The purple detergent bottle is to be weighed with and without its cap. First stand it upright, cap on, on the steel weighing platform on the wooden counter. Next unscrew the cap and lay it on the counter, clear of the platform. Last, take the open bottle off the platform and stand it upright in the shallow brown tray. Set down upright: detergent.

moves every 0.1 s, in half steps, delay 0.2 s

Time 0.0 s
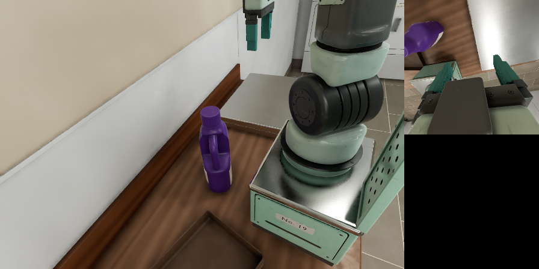C540 R536560422500600500556500583094e551471348

hold
R494502494
R485504484500502500500
R472508471500506500500
R459512460500514500500
R448516446500522500500
R440518437500530500500
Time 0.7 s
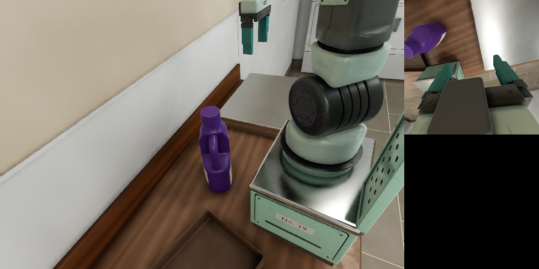C540 R530562416500600500561500580094e551471345

R435520433500534500500
R433520434500534500500
R432520432498534501500
R433520429499536503500
R434520431500536500500
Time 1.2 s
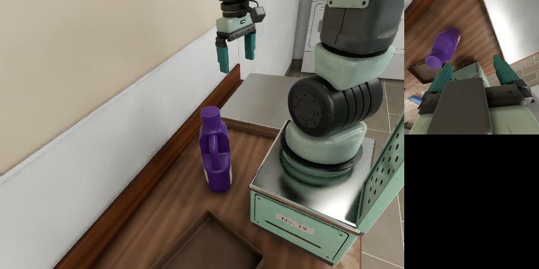C540 R514567400501600500580499561094e551470338

R434524431500536500500
R442528440498530501500
R449532447498524501500
R463532462498516501500
R476530478
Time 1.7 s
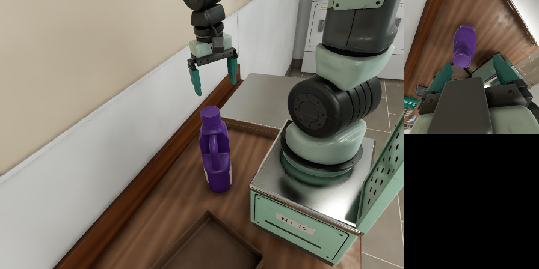C540 R496574381501600500595499532094e549470338

R489520490501502502500
hold
hold
hold
hold
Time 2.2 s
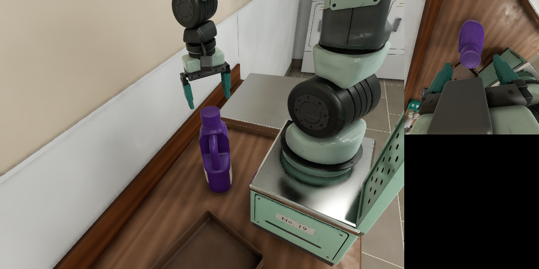C540 R493578378500600500596500529094e547471341

R500514496
R497532492
R497550492
R497560492
R498554494
R501538497
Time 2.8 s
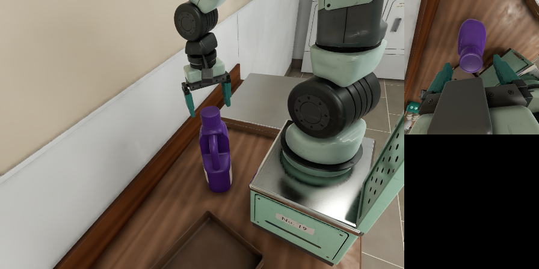C540 R493587377500600500596500529094e544471345

R500520500
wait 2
R500500500
R500500500500500500460
R500500500500500500460
R500500500500500500460
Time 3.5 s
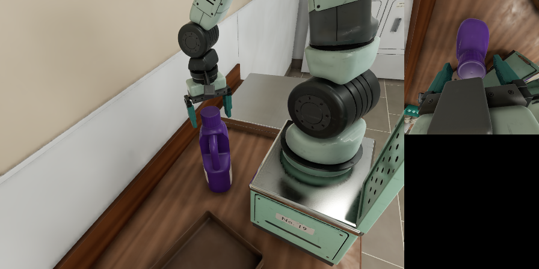C540 R493594376500600500596500529094e539472352

hold
R500500500500500500460
R500500500500500500460
R500500500500500500490
R500500500500500500490
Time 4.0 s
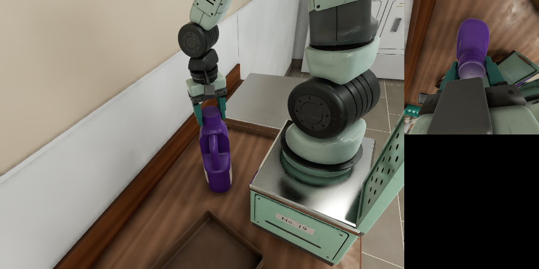C540 R493594376500600500596500529058e539472352

R501498502498500501490
R501484502
R501468502500500500500
R500440507
R503420519500502500500
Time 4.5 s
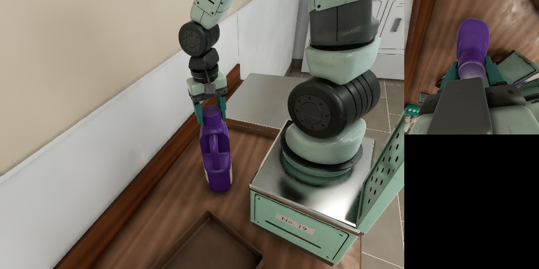C540 R493592376500600499596500529057e540472350

R509408540501508502500
R517418556503514501500
R531440573503524501500
R545462580502532499500
R558478582502536499500
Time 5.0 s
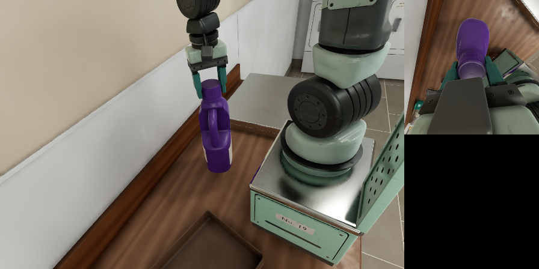C540 R496575386500600499598500522057e547471342

R566488576502536499500
R576492573500538500500
R580490565500536500500
R584490563500536500500
R584490560501536497500
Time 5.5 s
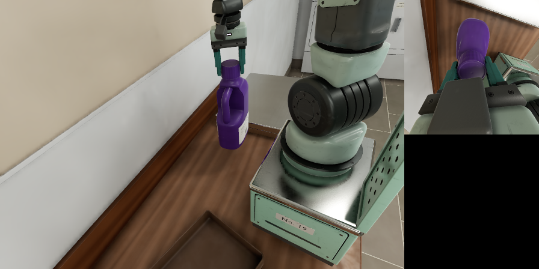C540 R514572406499600500599500487057e548471346

R584490560502538499500
R584490560502538499500
R584490560500536500500
R584490560500536500500
R581490559502536499500
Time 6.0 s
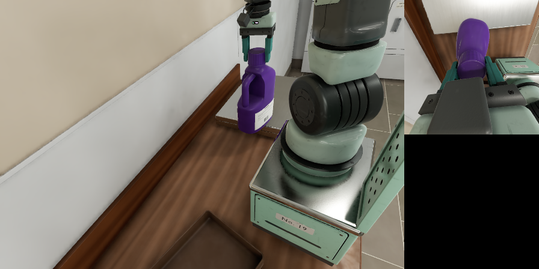C540 R539572425499600499587500451057e550472355

R584490560502536499500e518512550
R584490560502536499500
R579490556500534500500
R569494551500528500500
R559500543502520499500
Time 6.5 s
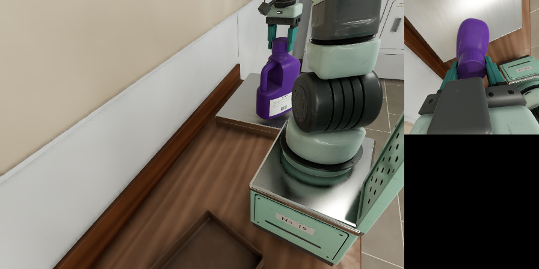C540 R561572440500600499566500425057e554475369

R545504533
R534508523501502502500
R519512514
R509516506
R501514502
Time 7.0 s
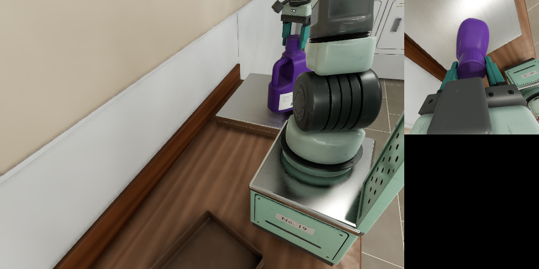C540 R573576448500600500559500419057e557479377

R500512500
hold
R502500499500500500500
hold
hold
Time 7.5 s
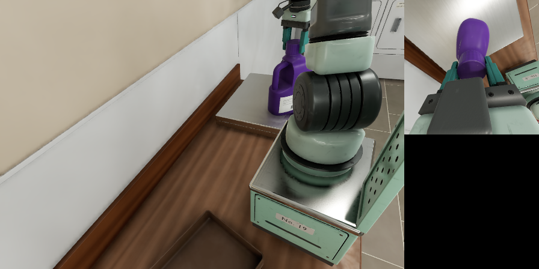C540 R573580449500600500559500419057e557480380

R500490500
hold
hold
hold
hold
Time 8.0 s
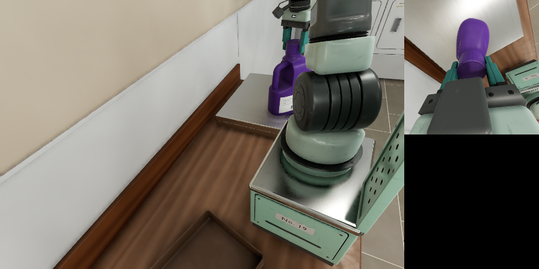C540 R573580449500600500559500419057e557480380

hold
hold
hold
R500500500500500500537
hold
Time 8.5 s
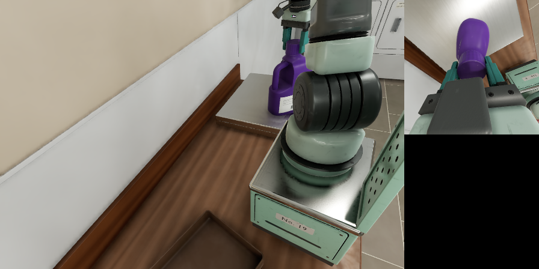C540 R573580449500600500559500419057e557480380

hold
hold
hold
hold
R499502498500506500500
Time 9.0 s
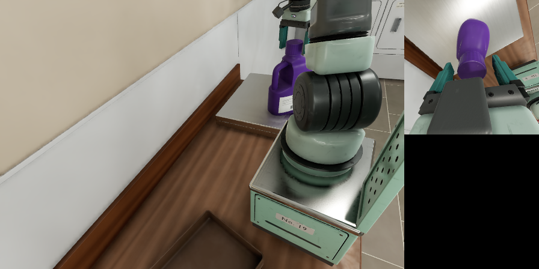C540 R573580449500600500559500419094e557480380

R500506500500526500500
R502510499500550500500
R502506499500578500500
R500500500500598500500
R498498501500606500500
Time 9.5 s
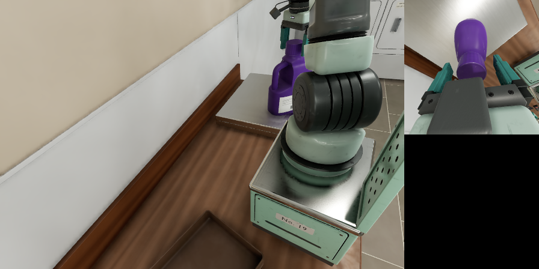C540 R573581449500600500526500403094e556481381

R500498500500608500500
R500498500500610500500
R500498500500612500500
R500498500500608500500e484502501
R500498500500602500500e487502501
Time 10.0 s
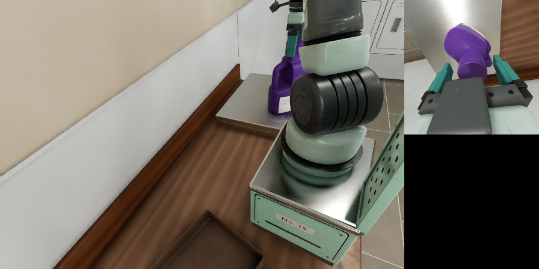C540 R573580449500600500440500420094e551481382

R500498500500582500500
R500498500500552500500
R500498500500526500500
R500500500
hold
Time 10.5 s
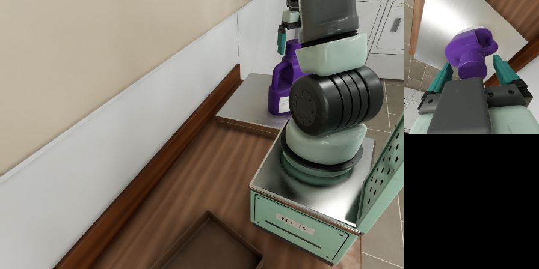C540 R573580449499600500402499480094e547482382

hold
R500500500500500500460
R500500500500500500460
R500500500500500500460
R500500500500500500460
R500500500500500500460
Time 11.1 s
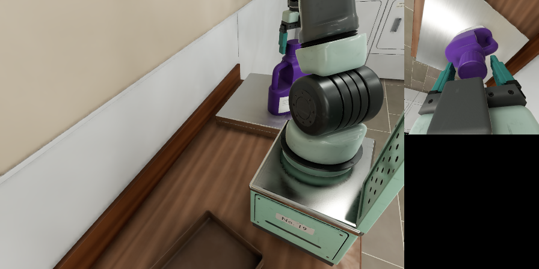C540 R573580449500600500402500482074e547482383

R502500499499500498460
R503502501500500500490
R503510501500500500490
R502518499499500498490
R502524499500496500500
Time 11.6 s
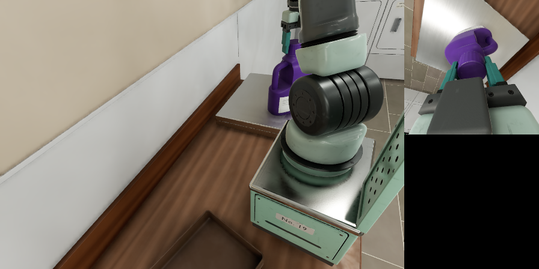C540 R573580449499600500402499481057e547482382

R503528501500488500500
R503530501500466500500
R502530499500440500500
R502530499499416498500
R502530499499398498500
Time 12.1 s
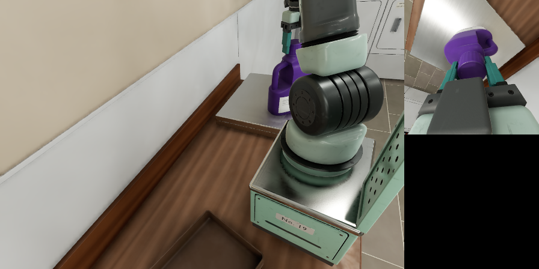C540 R573580449500600500406500465057e547482382

R502530499499392498500
R502530499499386498500
R502528499499388498500
R502528499499388498500
R502526499499388498500e527504504
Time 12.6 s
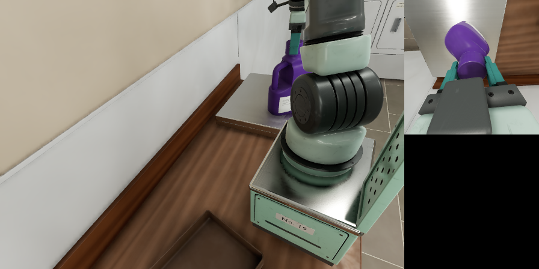C540 R573580449500600500474500403057e552481381

R502526499500388500500
R502524499500386500500
R502522499502390499500
R502522499502390499500
R501520497502388499500
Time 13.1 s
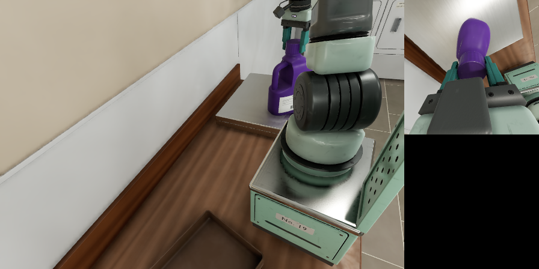C540 R573580449500600500569500427057e558480380

R501520497502388499500
R501518497500388500500
R502516496500390500500
R503516498500388500500
R503514498500388500500e528504499
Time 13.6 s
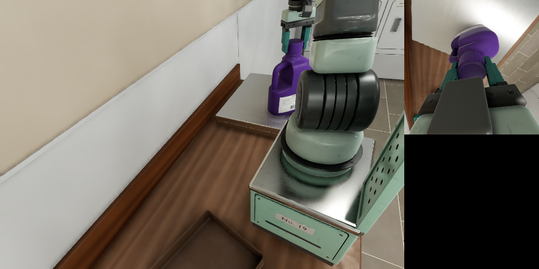C540 R573579449500600500595500531057e563480379

R503512498500388500500
R503512498500390500500
R503510498500390500500
R503510498500392500500
R503508498500392500500
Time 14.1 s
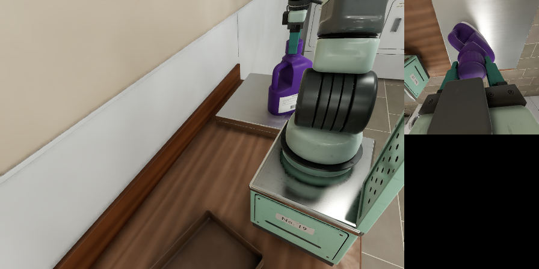C540 R573579449500600500532500595057e568481378

R503506498500398500500
R503504498500412500500
R502498499498434501500
R502494499498456501500
R503494501500478500500e511502495
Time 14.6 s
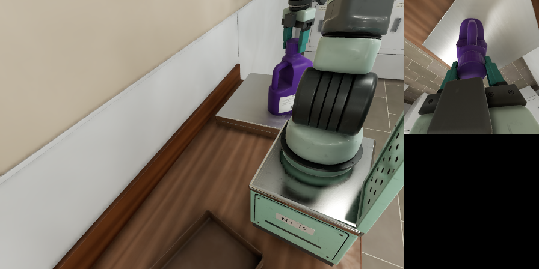C540 R573579449500600500443500582057e573481377

hold
R502498499
hold
R502496499
R502484499
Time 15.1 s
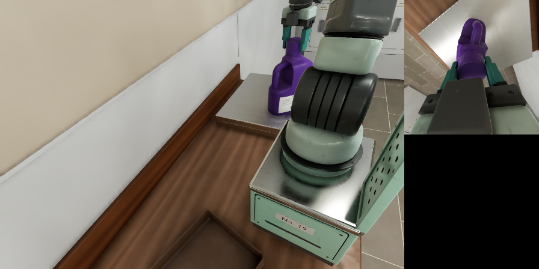C540 R573578449500600500435500576057e575481377

R500466500
R500444500
R496432498
R482442490
R462460482
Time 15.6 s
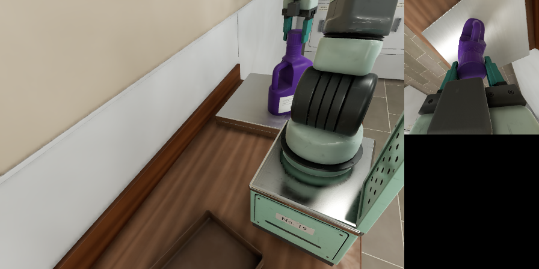C540 R573567448500600500435500576057e572479372

R439480468500498500500
R422498460
R414510456
R407520453
R410534453
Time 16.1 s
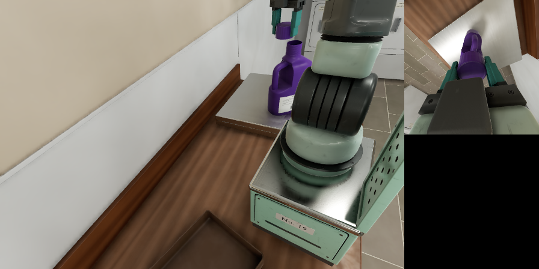C540 R556563440500600500435500576057e563474364

R416546455
R423560459
R429572465
R439580468
R443582470e501516549
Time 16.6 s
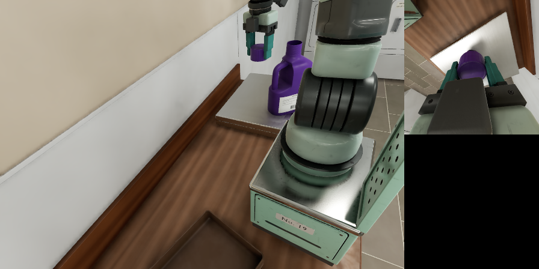C540 R536575429500600500435500576057e558473362

R445586471
R443588470
R444588469
R447586473
R448590474
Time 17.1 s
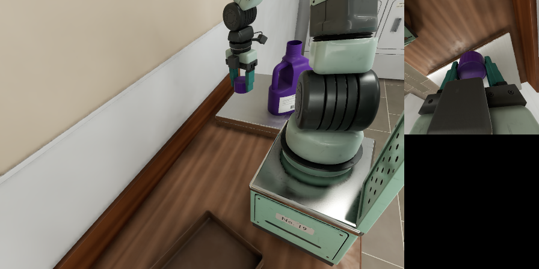C540 R519600420500600500435500576057e554480380

R452592474
R456596476
R464596481
R470600484
R475602487
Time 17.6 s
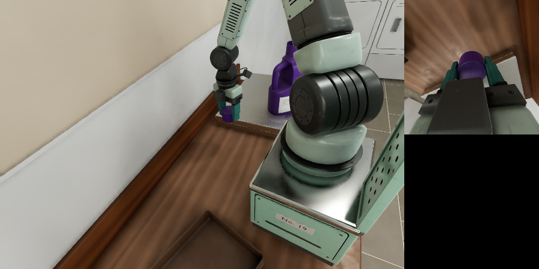C540 R507623414500600500435500576057e540490394

R487596494
R493588497
R497568499
R500548500
R501534502
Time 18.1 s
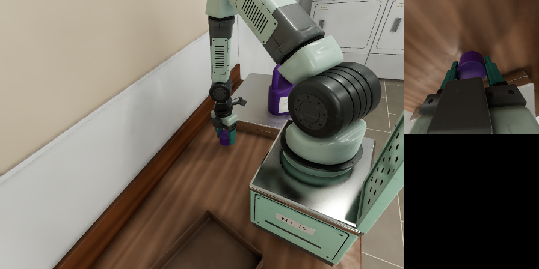C540 R503649412500600500435500576057e515508403

R500522500
R500510500
hold
hold
R500502500500500500520
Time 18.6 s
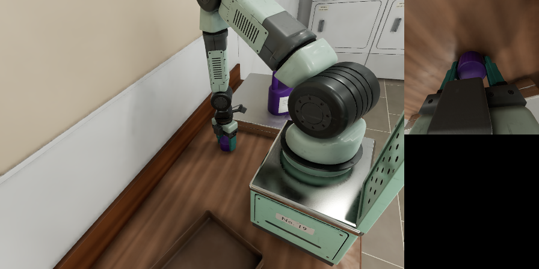C540 R503655412500600500435500576057e508515404

hold
hold
R500502500
hold
R500490500
R500476500
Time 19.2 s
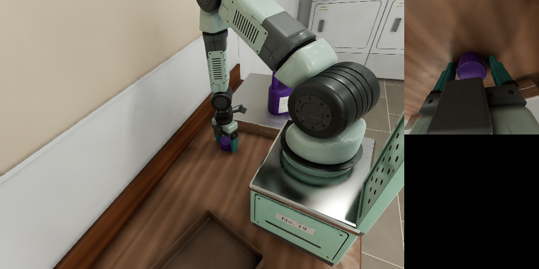C540 R503656412500600500435500576077e508516404

R500454500
R500434500
R504414502
R509402503
R515396509
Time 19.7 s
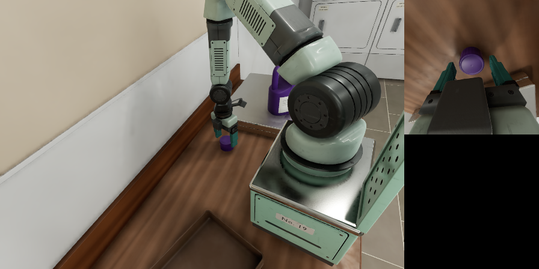C540 R503644412500600500435500576077e519504401

R522398512
R531402515
R539406520498502501500
R544406524
R548410526
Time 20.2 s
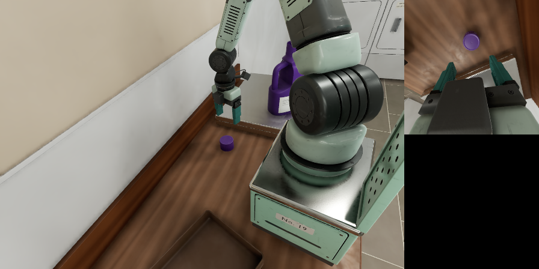C540 R509617415500600501435500576077e545486390

R552410528
R555412529
R553416527
R556414531
R556416531
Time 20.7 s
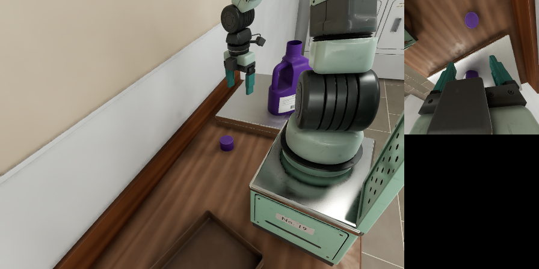C540 R521595421500600500435500576077e557478376

R557418530499502498500
R564420532
R569430536
R578444543
R584458545
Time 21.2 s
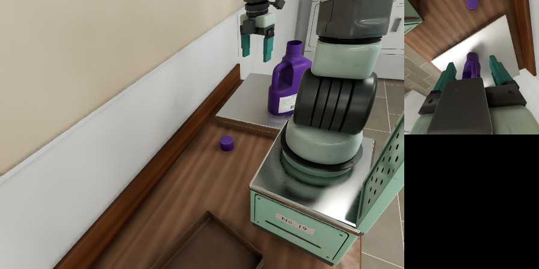C540 R539570431500600500436500577077e559473361

R590476547
R594490549
R589502545
R579512542
R557520530
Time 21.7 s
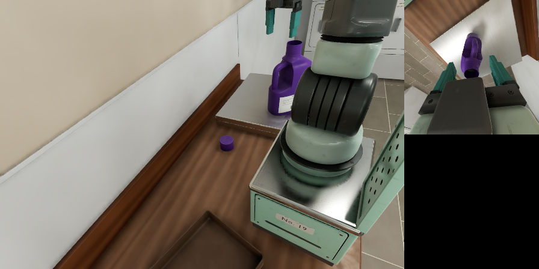C540 R562562443500600500436500577077e568476368

R534526519
R515520509
hold
hold
R500500500
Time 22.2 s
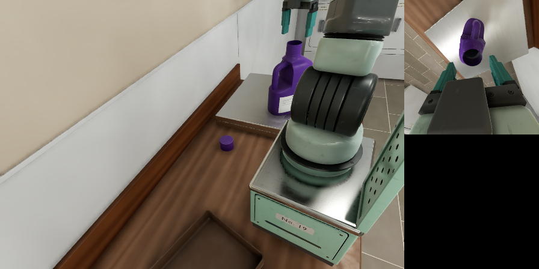C540 R573566449500600499436501577077e573479373

hold
R500504500
R500516500e509504503
R500530500e513506508
R500544500500502500500e511510514
R498554501
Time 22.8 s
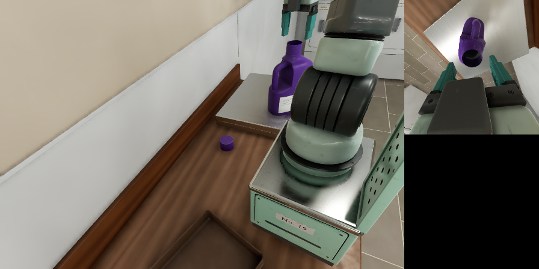C540 R574570449500600500436500577077e574480374

R500548500
R500534500
R500516500
R500506500
hold
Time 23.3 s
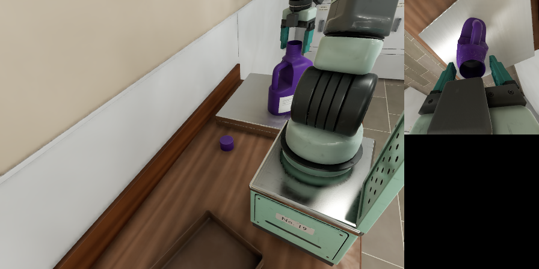C540 R573580449500600500437500577077e576482377

hold
R500500500500500500460
R500500500500500500460
R500500500500500500460
R500500500500500500460
R500500500500500500460
R502500499500500500490
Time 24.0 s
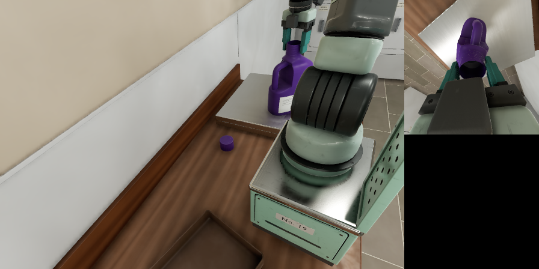C540 R573580449500600500437500577052e576482378

R501496497500500500490
R499484498500500500490
R495470496500500500490
R483456492
R470452484500498500500
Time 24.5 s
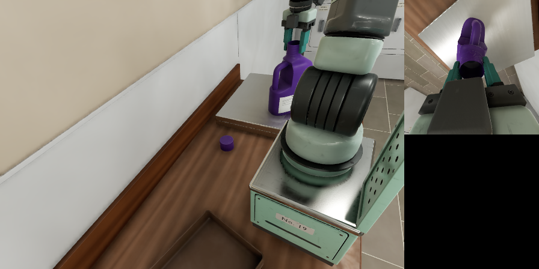C540 R573580448500600500437500577049e576482377

R454450470500496500500
R440462458500496500500
R423476447498494501500
R414488441499492503500
R409490437498490501500
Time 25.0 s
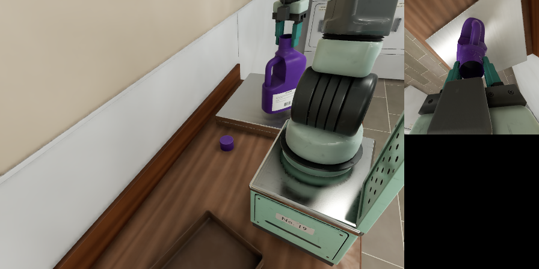C540 R559571439501600501434500575049e566476366

R410490439498490501500
R412490438498492501500
R411490436498492501500
R408488436497490499500
R410488439497490499500
